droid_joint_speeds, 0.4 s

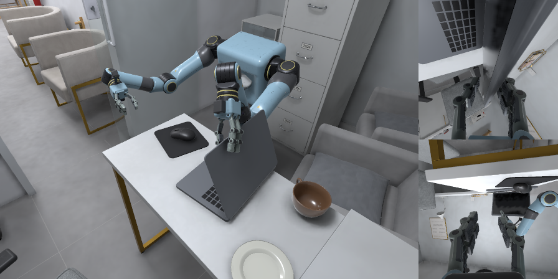R joints 73 9 57 81 -94 117, 715 -111 904, 14 96 -25, -99 15 0, 39. L joints 81 9 86 -25 -114 -24, 684 421 997, 50 51 -70, -18 85 49, 34. Torso joints 188. Camera 1110 784 1484, -54 -56 -63, -73 69 1

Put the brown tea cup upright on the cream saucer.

[0.00, 0.00, 0.00, 0.00, 0.00, 0.00, 0.04, 0.00, 0.00, 0.01, 0.01, 0.00, 0.00, 0.56, 0.000]
